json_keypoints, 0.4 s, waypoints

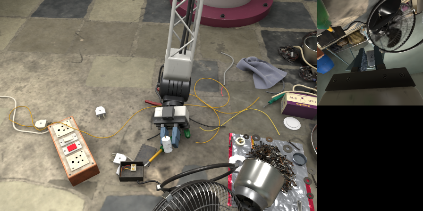R 579 -882 99, 68 -70 -23, 73 62 27, 21. Camera 881 -1168 746, -50 41 -76, 64 77 -1
{"arm": {"points": [497.6, -797.7, 126.5, 563.8, -894.4, 93.6, 594.1, -868.7, 104.8]}}

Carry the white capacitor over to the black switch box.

{"arm": {"points": [511.5, -797.0, 130.7, 564.8, -897.2, 87.6, 591.2, -886.3, 110.3]}}
